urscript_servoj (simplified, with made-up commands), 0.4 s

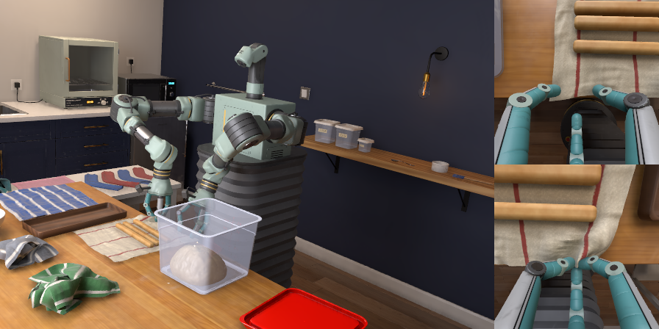R joints 93 20 -116 116 -127 80 17, 411 -61 914, 8 0 -100, -50 -87 -4, 5, tips 0 -11 144, 9 5 144, -8 5 143. L joints 101 19 -135 137 -162 84 48, 401 117 918, 42 1 -91, 46 -86 21, 56, tips 0 36 146, 31 -18 147, -31 -18 147. Torso joints 435. Base. Camera 1419 1318 1579, -70 -67 -25, -70 71 9
right: servoj([1.6246, 0.3457, -2.0221, 2.0324, -2.2080, 1.3913, 0.2953])
right: rq_move(246)
right: set_thumb([0.000, -0.011, 0.144])
right: set_index([0.009, 0.005, 0.144])
right: set_middle([-0.008, 0.005, 0.143])
left: servoj([1.7569, 0.3369, -2.3570, 2.3877, -2.8287, 1.4594, 0.8410])
left: rq_move(154)
left: set_thumb([0.000, 0.036, 0.146])
left: set_index([0.031, -0.018, 0.147])
left: set_middle([-0.031, -0.018, 0.147])
set_torso([0.435])
set_base([0.000, 0.000, 0.0000])

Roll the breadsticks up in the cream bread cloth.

right: servoj([1.6261, 0.3474, -2.0191, 2.0180, -2.1884, 1.3883, 0.2734])
right: rq_move(249)
right: set_middle([-0.007, 0.004, 0.143])
left: servoj([1.7599, 0.3498, -2.3640, 2.3936, -2.8345, 1.4555, 0.8375])
left: set_middle([-0.032, -0.018, 0.147])
